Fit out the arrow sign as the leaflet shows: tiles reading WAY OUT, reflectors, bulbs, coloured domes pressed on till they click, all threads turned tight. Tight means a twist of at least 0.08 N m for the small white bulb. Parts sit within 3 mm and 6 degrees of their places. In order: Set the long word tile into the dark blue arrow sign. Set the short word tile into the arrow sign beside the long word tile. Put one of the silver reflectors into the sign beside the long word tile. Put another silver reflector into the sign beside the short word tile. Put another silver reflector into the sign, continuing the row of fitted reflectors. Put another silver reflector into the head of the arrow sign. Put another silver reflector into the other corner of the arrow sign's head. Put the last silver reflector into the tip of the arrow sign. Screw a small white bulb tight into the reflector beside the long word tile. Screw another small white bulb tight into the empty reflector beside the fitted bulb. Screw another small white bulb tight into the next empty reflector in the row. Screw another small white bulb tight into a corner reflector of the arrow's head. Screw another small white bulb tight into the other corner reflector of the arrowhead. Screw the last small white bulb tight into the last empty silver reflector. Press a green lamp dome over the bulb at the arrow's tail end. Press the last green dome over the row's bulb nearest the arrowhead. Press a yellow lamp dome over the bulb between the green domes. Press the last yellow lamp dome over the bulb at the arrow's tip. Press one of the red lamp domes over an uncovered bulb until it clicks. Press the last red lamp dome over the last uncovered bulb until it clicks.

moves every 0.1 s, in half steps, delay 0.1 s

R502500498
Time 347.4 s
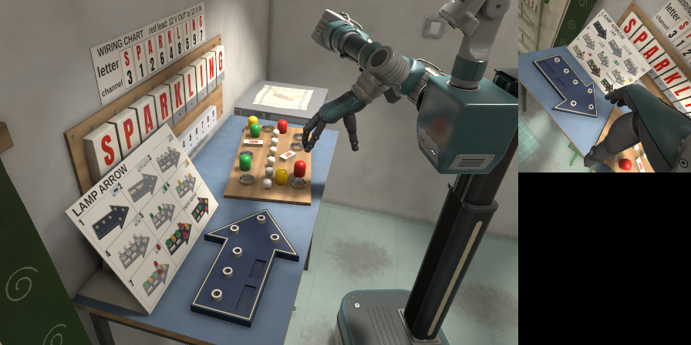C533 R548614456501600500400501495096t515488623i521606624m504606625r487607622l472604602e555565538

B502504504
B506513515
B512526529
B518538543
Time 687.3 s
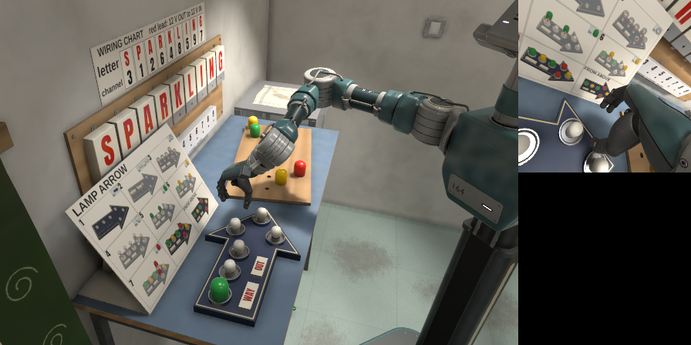C533 R490661465500600500415500553054t515512624i524581626m506581626r490540566l479539560e551600522

R513502611
R511500611
R511500611
R511500611
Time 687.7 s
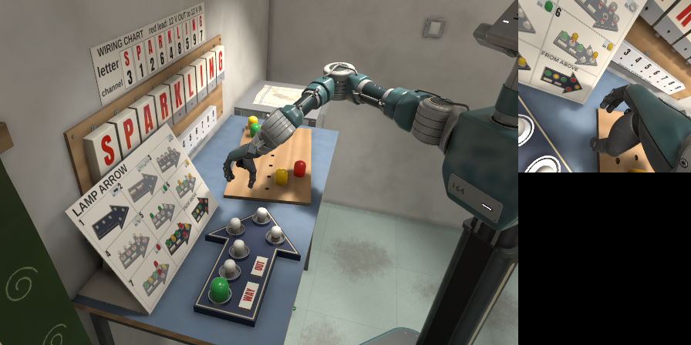C533 R493661489500600500415500552054t515512624i524581626m506581626r490540566l479539560e568601537

R511502611
R511500611
R511500611e573506525
R511502611502500500500e567508520
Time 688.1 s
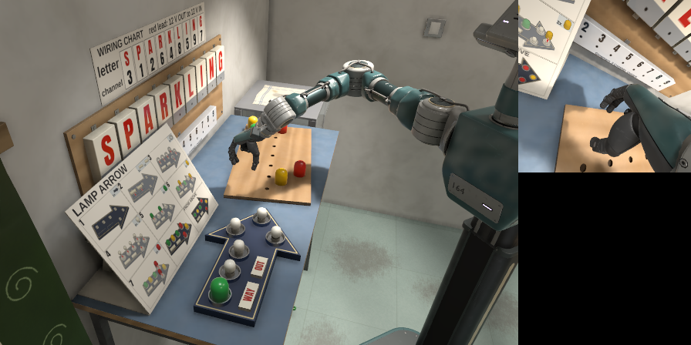C533 R495661513500600500414500552054t515512624i524581626m506581626r490540566l479539560e584601545

R511502611e557508516
R511500611
R511500611
R509500609
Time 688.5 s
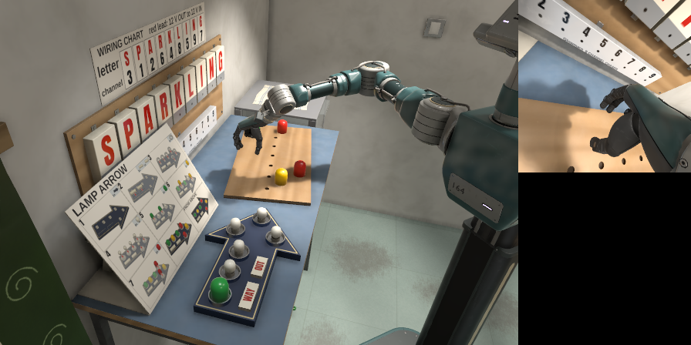C533 R498661537500600500414500552054t515512624i524581626m506581626r490540566l479539560e597602549

R509500609
R511500609e516506501
R511502609
R509502609
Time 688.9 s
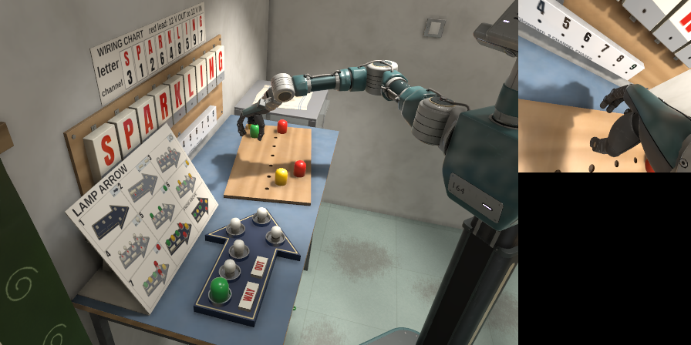C533 R500661561500600500414500552054t515512624i524581626m506581626r490540566l479539560e603602550

R509500609
R511500609
R511504605e462512493
R510516589e456516491
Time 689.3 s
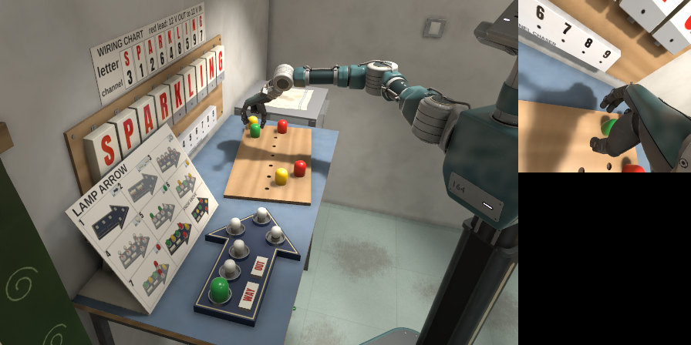C533 R502661585500600500414501552054t515512624i524581626m506581626r490540566l479539560e602603550

R508524565502498502500
R504518532
R502506506
R503500492
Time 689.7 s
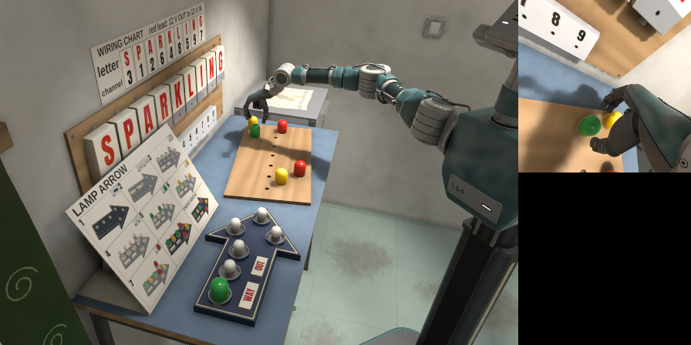C533 R504665601499600500414500551054t515512624i524581626m506581626r490540566l479539560e598605549

hold
R503506490e482514497
R501526488
R501544486
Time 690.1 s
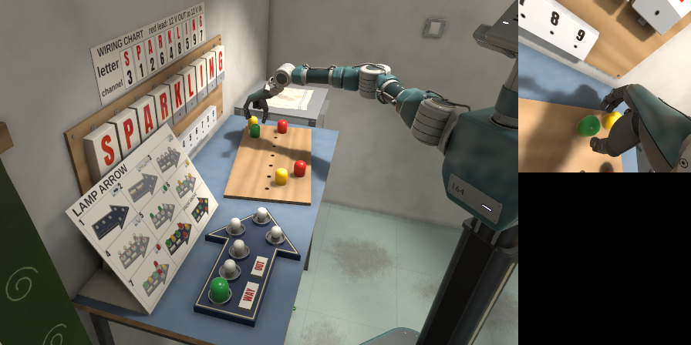C533 R504666601499600500414499551054t515512624i524581626m506581626r490540566l479539560e598605549

R501546486
R503538488t500503500i500497500m500497500
R503526490t500508500i500492500m500491500
R503516490t500512500i500488500m500487500
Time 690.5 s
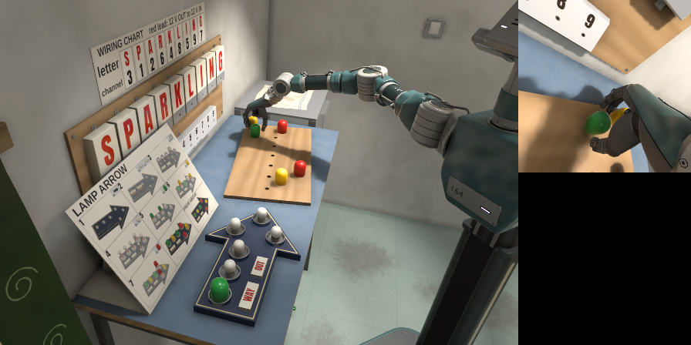C533 R503674600499600500414499551053t515513624i524581626m506581626r490540566l479539560e596607549

R503508490t500511500i500488500m500487500
Rt500504500i500492500m500498499
Rt501515496i499494498m500493496r500500499l500501499
Rt503532490i498488496m500486494r500500497l500500497
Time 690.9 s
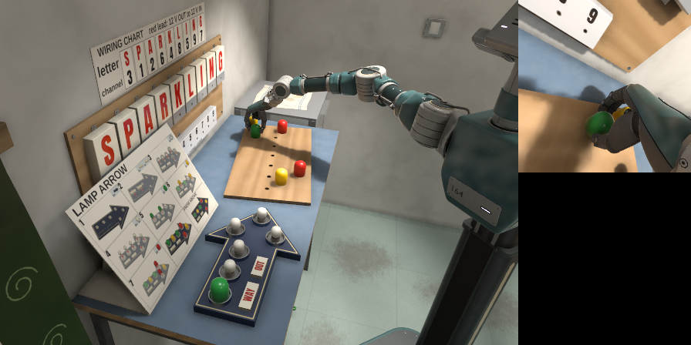C533 R503676600499600500414499551037t515519625i524570626m506571626r490540566l479539560e596607549

Rt505543482i497481493m499480491l501500497
Rt503534488i498484496m499483494r500500497l501501497
Rt502528491i498487496m500485495r500500497l501501497
Rr500500497
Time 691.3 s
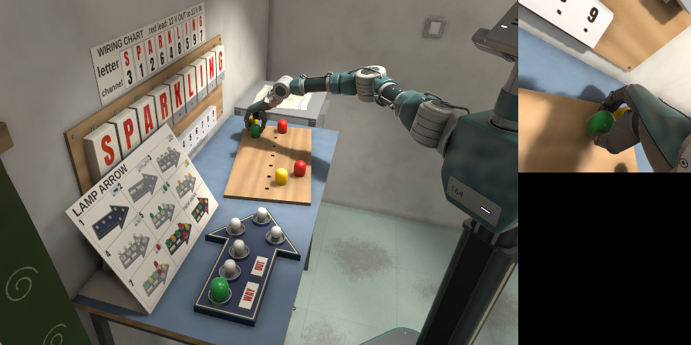C533 R503677600499600500414499551034t515522624i524570625m505571625r490540563l479539556e596607549

R505496490r500500497l500500498
R505488490
R503472490r500501497l500500498
R501454486
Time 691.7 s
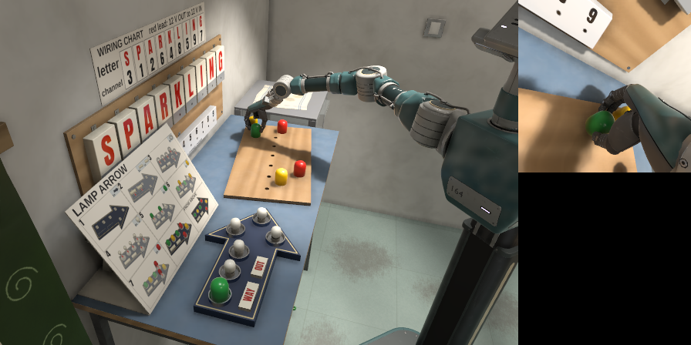C533 R504676600499600500414499551034t515522624i524570625m507571625r490540559l479540554e596607549

R502434476
R503420462500498498500r499501499l500501499
R498428434t502530490i498486496m499484494
R496452408t503534487i498484495m499482493r499501499l500501499e512498503
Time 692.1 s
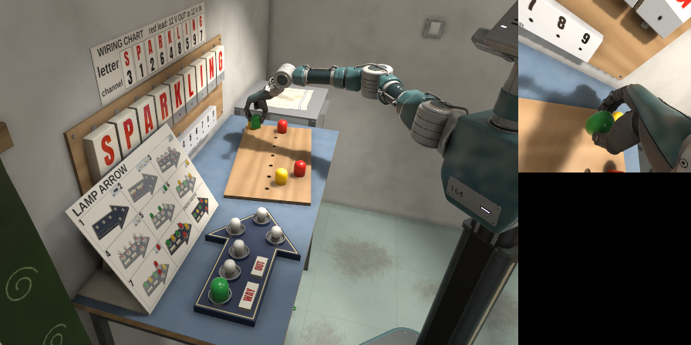C533 R504662597499600501414499551034t515522624i524570625m507571625r490541557l479540552e600605550

R493478391498498500500t504538485i498482495m499480492r500501499l500501499
R493492387t504540484i497481495m500479492
R494500385498498498500i497481494
R494502385500496498500r500501500
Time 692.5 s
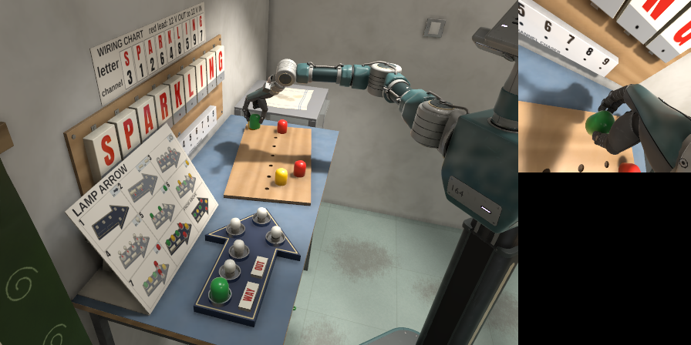C533 R502655577499600501413499550033t515522624i524570625m506571625r490542556l478542551e606604551

R494502383e488500497
R494502385498498500500e482502499
R494502385498498500500e474502498
R494502385e468498498
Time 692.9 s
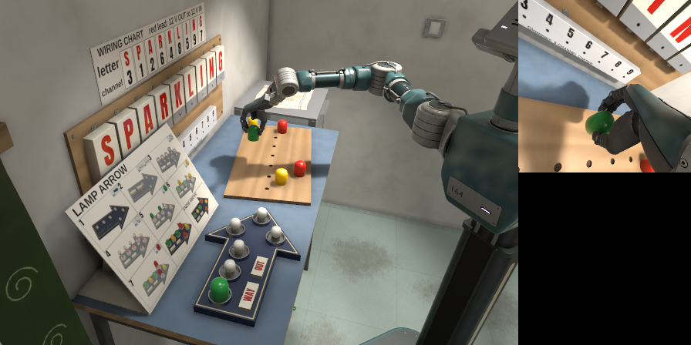C533 R501656553499600501412499548034t515522624i524570625m507571625r490543556l478542551e605603551

R494500383500498498500e462500495
R494500385500496498500e456500495
R494500385e453500491
R494502385498498500500e447498486
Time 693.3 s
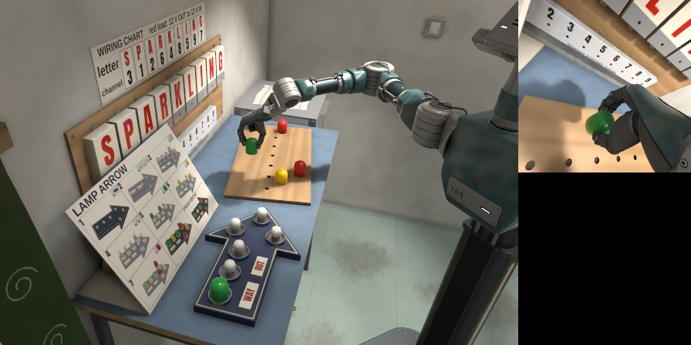C533 R500656530500600501412499547034t515522624i524570625m507571625r490543556l478542551e598603550

R494502385498498500500e441498484
R494502385e435500480
R494502385500498498500
R494502385500496498500
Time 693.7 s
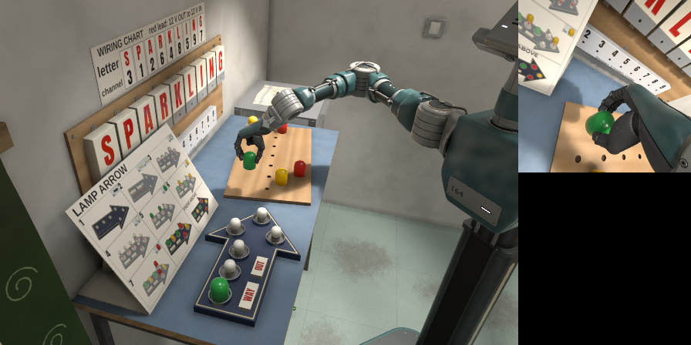C533 R498656507499600500411499546034t515522624i524570625m507571625r490543556l478542551e585602546

R496500385
R495500387
R495502387500498500500
R494502385e425498445
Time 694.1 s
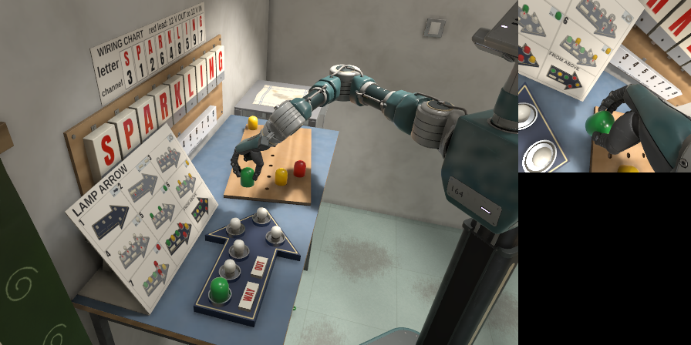C533 R497656483500600500410500545034t515522624i524570625m507571625r490543556l478542551e568603537

R496502385500498500500t503536486i498483495m499481493e428494439
R496500385t502529490i498487496m499485494e430496433
R495502387500498498500t502530490m499484494e437500430
R495502387500496500500t503534487i497484495m499482493e443502426
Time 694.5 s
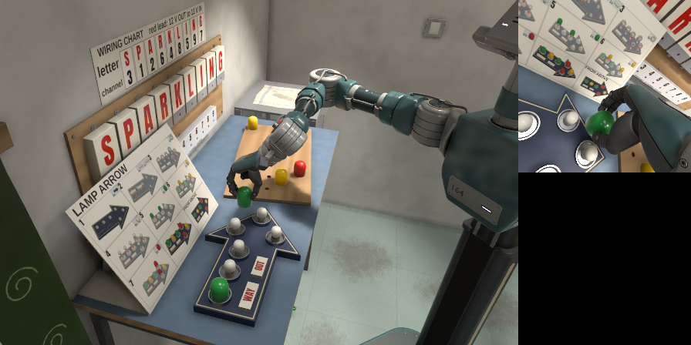C533 R496656460500600500410499543034t515522624i525570625m506571625r490543556l478542551e551602523

R495508391t504538485i497482495m499480492e451502429
R497518402500498500500t503531489i498486496m500484494
R499530428t502528491i498487497m500485495
R501538456500498500500
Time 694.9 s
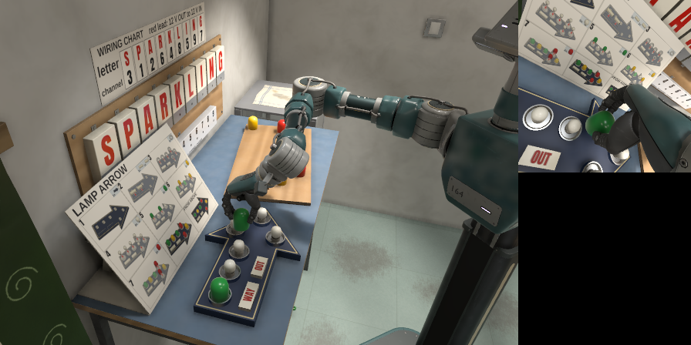C533 R494658438500600500409500542034t516522624i524570625m505571625r490543556l478542551e539603504

R501526482m500485495
hold
R502500498
hold
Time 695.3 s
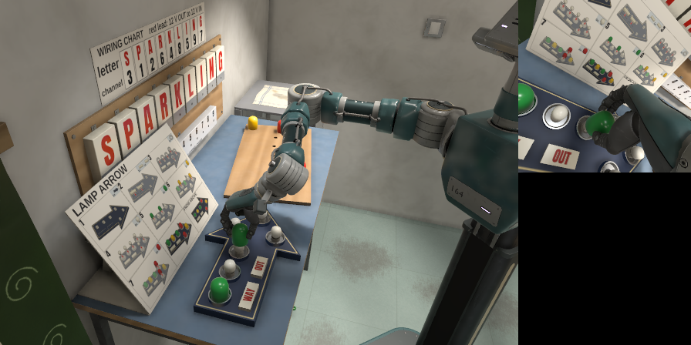C533 R494663432500600501409500541034t516522624i524571625m505572625r490543556l478542551e537605499

hold
R498500498
R496502500
R496514500
R500528500
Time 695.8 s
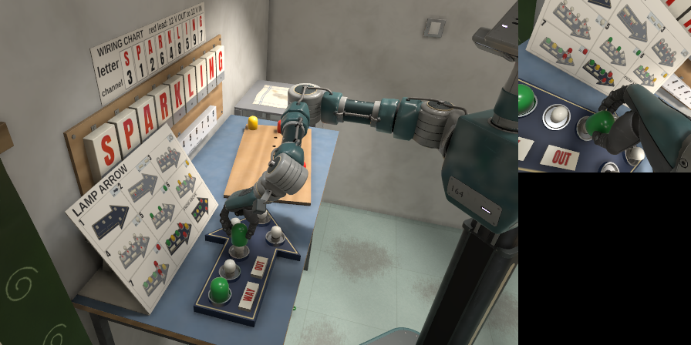C533 R493663432500600500409500541034t516522624i524571625m505572625r490543556l478542551e537605499

R502542498
R502548498
R500542498t501527491
R500530498
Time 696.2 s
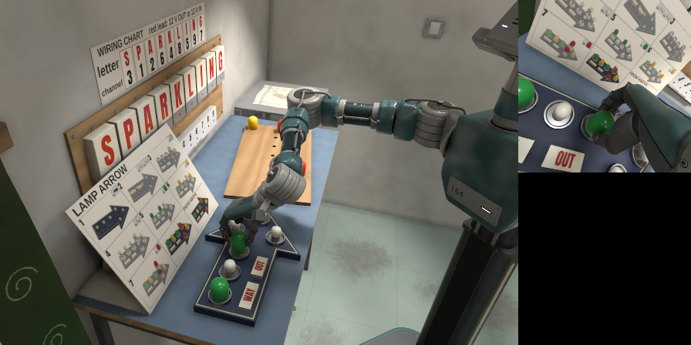C533 R493670432500600501409500541034t516522624i524571625m505572625r490543556l478542551e537609499

R502526498
R502528498t501530490i498486496m500484494e503502508
R502528500t502534488i498484495m500482493e504506506
R502526500500500498500t504538486i498482495m500481493e505508510
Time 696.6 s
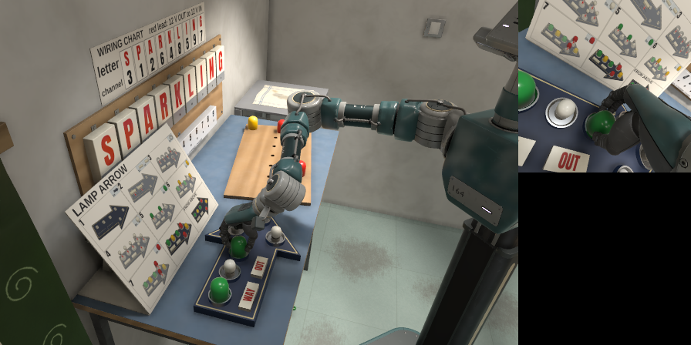C533 R493674432499600500409499541034t515522624i524570625m505571625r490543556l478542551e537610498

R504516500t505540484i498481494m500480492e505506510
R504504500m500480493e505498512
R502498498
R502494498
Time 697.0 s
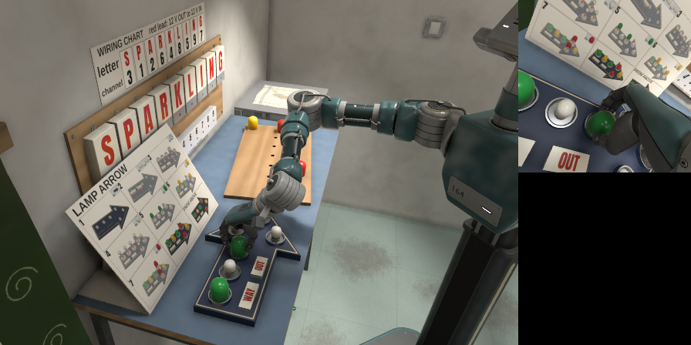C533 R493674432499600500409499541033t515522624i524569625m505571624r490543556l478542551e537610499

R502494498
Rt503533489i498485496m500483494r500500499
Rt503532489i498486496m500484494
Rt503536487i497483495m500482493
Rt502530491i498487497m500485495
R502498498t501510498i499495499m500495499
R502500498t500499500i501500500m500501500
Rt500499500i500501500m500501500
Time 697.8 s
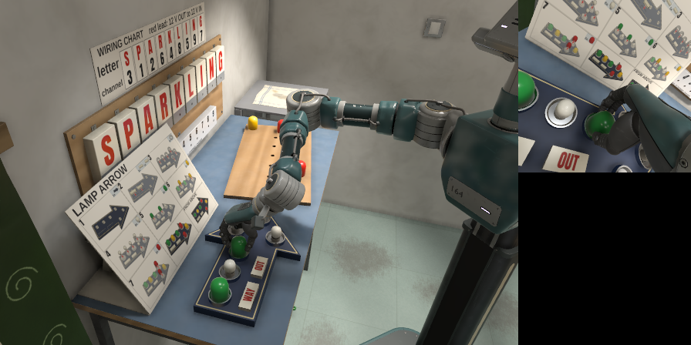C533 R493673432500600500409500541035t515521624i524570625m505571625r490543555l478542550e537609499

R504502498t500499500i500502500m500502500
Rt500499500i500502500m500502500
Rt500494500i500506500m500505500r500499502l500499501
Ri500508500m501507500r500499504l500499503
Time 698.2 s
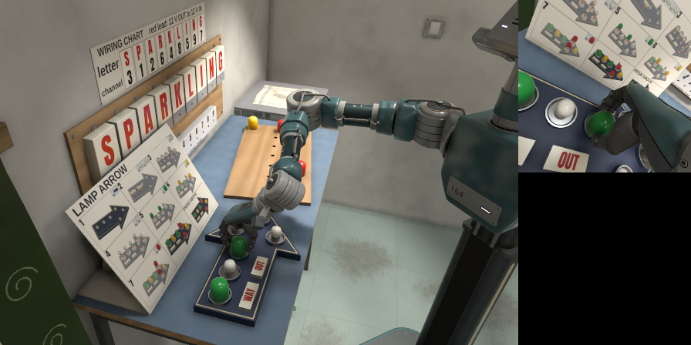C533 R493673432500600500409500541040t515519624i524573625m505574625r490543555l478542550e537609499

R502498498t500496500i499505500m501505500r500498507l501497504
R502482498t500499500m501501500r500500505l501498505
R502464500t500498500i500502500m500501500r500500502
R507450513500496500500i500502500r500500502
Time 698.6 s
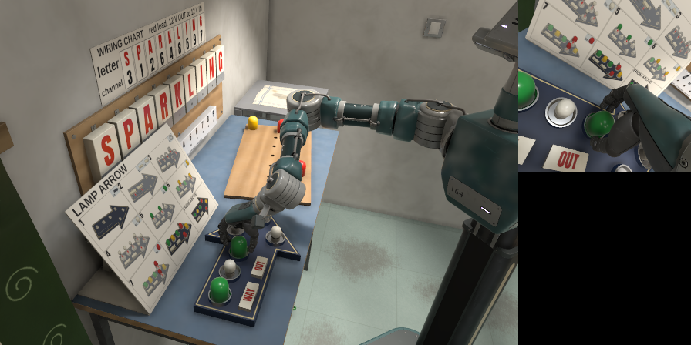C533 R493672432500600500409500541051t515514624i524579625m506580625r490541562l479539555e537609499

R512446529500490500500t500499500l500500502
R524462562500484500500m500501500r500500502
R534482588502478500500r500500502l500500502
R539496601500476500500
